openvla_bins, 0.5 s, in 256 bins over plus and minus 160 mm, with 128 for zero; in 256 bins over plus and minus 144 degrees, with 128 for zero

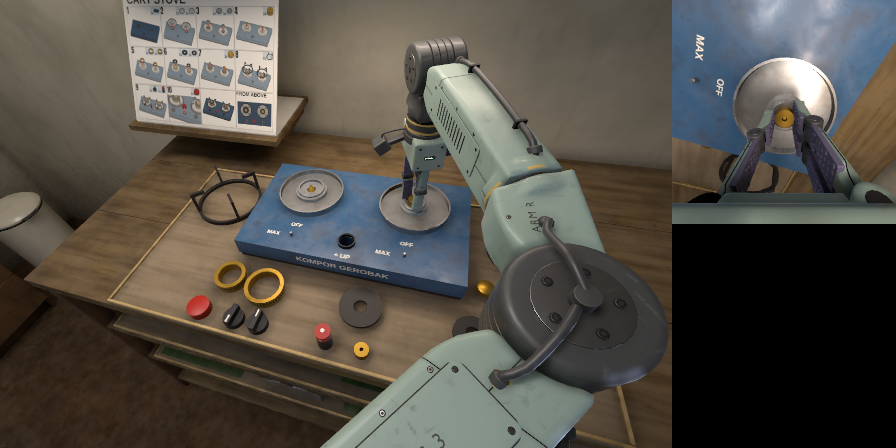R 155 -55 633, 7 67 74, -7 -74 67, 22. Base. Camera 554, -8 -67 -74

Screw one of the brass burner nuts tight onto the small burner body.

128 128 128 131 155 158 28 128 128 128
